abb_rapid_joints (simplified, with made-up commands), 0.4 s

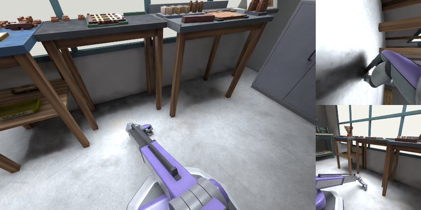R joints -7 62 251 -56 -77 59, 681 -87 12, -48 -47 -74, 70 -71 0, 0, tips 14 37 122, 16 63 122, 6 33 77, -8 28 69, -17 30 60. Torso joints 17. Base. Camera 32 137 1002, 67 -30 -68, -41 -91 0
MoveAbsJ [-6.9,61.9,251.0,-55.6,-76.7,59.1], v10, fine, tool0;
g_MoveTo 0.0;
Set_thumb [13.7,37.4,121.5];
Set_index [15.7,62.7,122.3];
Set_middle [6.5,32.9,76.8];
Set_ring [-7.8,28.1,68.7];
Set_little [-16.8,30.2,59.9];
Set_torso [16.7];
Set_base [0.0,0.0,0.0];

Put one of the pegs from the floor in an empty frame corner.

MoveAbsJ [-6.9,62.7,245.9,-55.4,-77.1,58.5], v60, fine, tool0;
g_MoveTo 0.1;
Set_thumb [14.7,45.8,119.3];
Set_index [16.6,53.6,120.4];
Set_middle [7.0,31.7,71.6];
Set_ring [-7.8,28.1,64.7];
Set_little [-16.6,30.4,58.0];
Set_base [-0.1,0.0,0.0];
